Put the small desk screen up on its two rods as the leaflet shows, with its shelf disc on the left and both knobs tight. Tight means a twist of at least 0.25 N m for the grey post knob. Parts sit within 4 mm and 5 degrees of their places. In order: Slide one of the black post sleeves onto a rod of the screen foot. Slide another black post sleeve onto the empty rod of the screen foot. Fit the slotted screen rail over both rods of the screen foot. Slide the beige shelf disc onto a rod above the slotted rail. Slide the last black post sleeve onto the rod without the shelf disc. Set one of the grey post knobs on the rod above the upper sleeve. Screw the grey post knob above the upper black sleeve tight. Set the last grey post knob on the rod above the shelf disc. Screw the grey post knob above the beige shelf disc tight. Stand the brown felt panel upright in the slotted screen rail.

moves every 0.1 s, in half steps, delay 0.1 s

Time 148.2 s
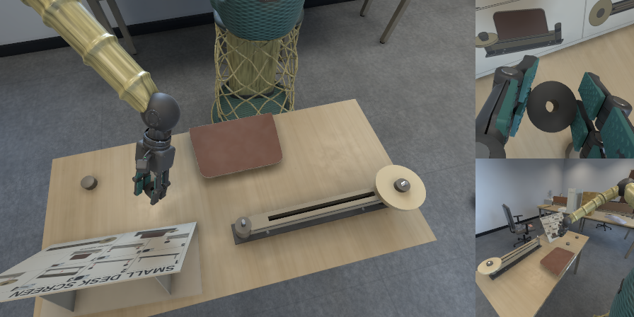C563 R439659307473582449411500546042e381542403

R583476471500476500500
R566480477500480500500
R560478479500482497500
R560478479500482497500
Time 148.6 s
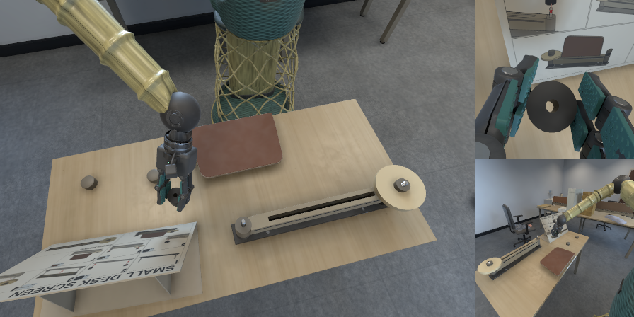C563 R457654301482582445405499530042e390539397

R569474476500478500500
R579466473499476502500
R586460471500476500500
R590456469500476500500
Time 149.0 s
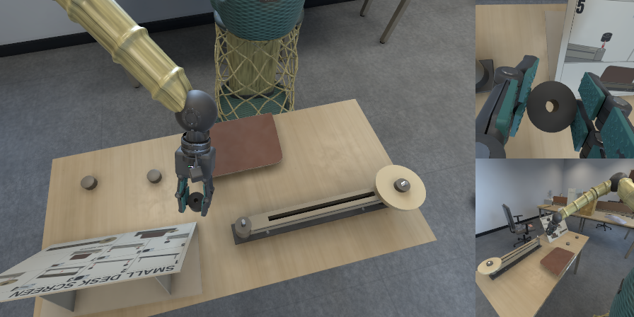C563 R472648295492582443401500514042e398536393

R592456465500476500500
R589460466498478499500
R577472472498482499500
R562486479498486499500
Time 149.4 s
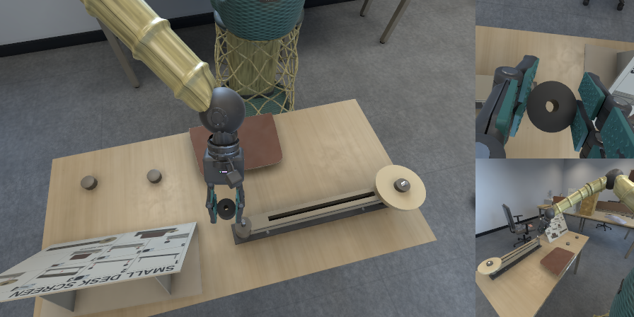C563 R492640288501582443400500497042e409532389

R545506483500490500500
R528520488500494500500
R514516495
R504504501498498499500
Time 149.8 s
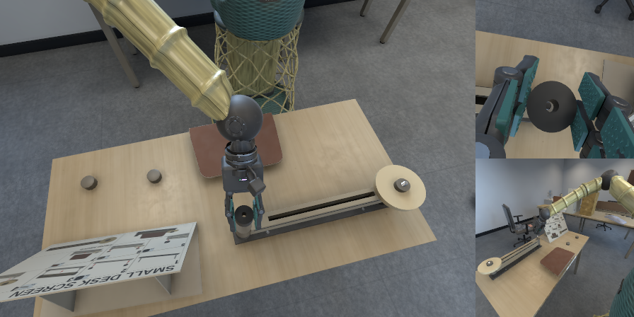C563 R501642284505582443400500491042e416534384

hold
hold
R497510498
R492520497
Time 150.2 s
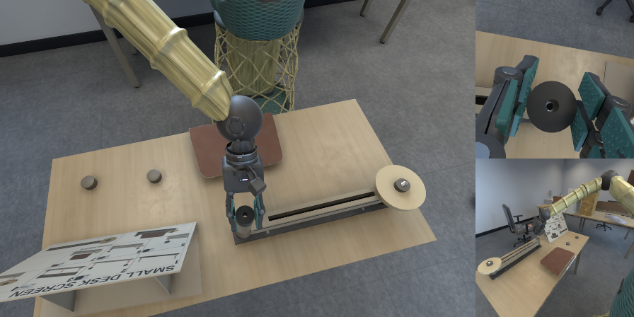C563 R501642285506582443401500490042e416534384

R494522498
R498520499
R500516500
R500510500
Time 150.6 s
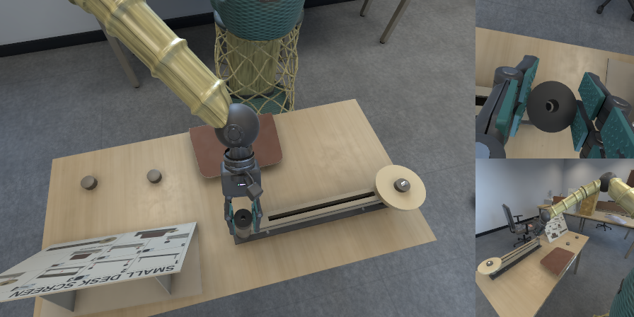C563 R500647284506582443401500490042e416537383

R500504500
hold
hold
R502518501
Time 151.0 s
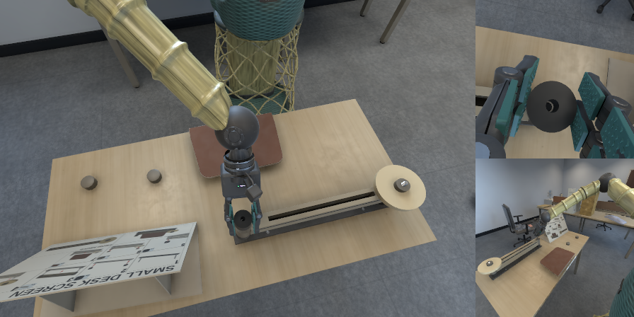C563 R500648284506582443400500490042e416538382

R502536501
R500542500
R500536500
R500522500
